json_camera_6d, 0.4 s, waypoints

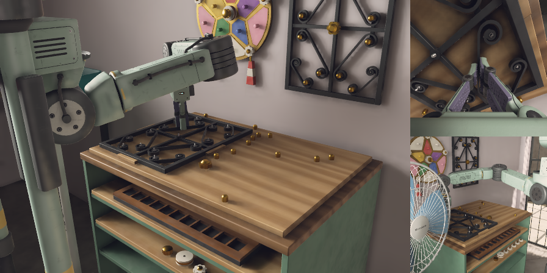R -76 -41 1339, 7 93 37, -23 -35 91, 4. Base. Camera 477, -2 -93 -36
{"arm": {"position": [-0.076, -0.041, 1.339], "rotation": [-0.971, 0.149, -0.187, -0.228, -0.346, 0.910], "gripper": 0.004}, "base": [0.000, 0.000, 0.000]}

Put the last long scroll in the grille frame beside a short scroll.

{"arm": {"position": [-0.074, -0.038, 1.339], "rotation": [-0.972, 0.135, -0.192, -0.228, -0.344, 0.911], "gripper": 0.000}, "base": [0.000, 0.000, 0.000]}
